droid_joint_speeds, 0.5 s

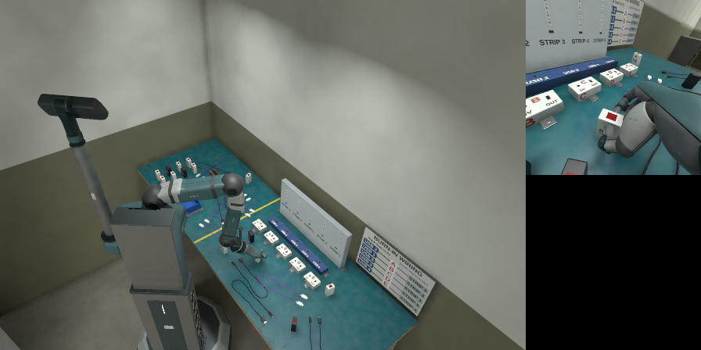R joints 86 72 120 -59 44, 129 -448 43, 44 -24 -87, -49 -87 0, 10, tips 19 28 107, 19 61 108, 6 45 63. Torso joints 819. Base. Camera -1081 -487 1617, 76 2 -65, 3 -100 1

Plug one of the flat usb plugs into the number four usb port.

[0.00, 0.00, 0.01, 0.00, 0.00, 0.70, -0.001, -0.027, 0.005, -0.005, 0.040, 0.004, 0.000, -0.001, 0.011, 0.000, 0.000, 0.000, 0.000]
